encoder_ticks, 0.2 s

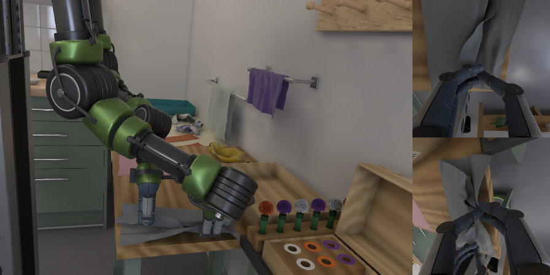R joints 35 2 71 57 -109 61, 398 -269 41, 3 45 -89, -7 -89 -45, 0, tips 0 -6 142, 12 4 144, -12 5 145. L joints -64 8 73 24 -49 139, 261 -221 34, 0 3 -100, -7 -100 -3, 0, tips 0 2 142, 12 -4 144, -12 -3 145. Torso joints 754. Camera 199 -919 455, 25 93 -28, 97 -23 10
2442,2073,2860,2699,803,2746,0,0,-6,142,12,4,144,-12,5,145,1320,2136,2883,2322,1486,3633,0,0,2,142,12,-4,144,-12,-3,145,754

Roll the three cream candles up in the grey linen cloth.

2442,2073,2862,2701,801,2748,0,0,4,138,12,-3,141,-12,-3,141,1319,2137,2883,2321,1484,3635,0,0,-4,140,12,2,142,-12,3,143,754
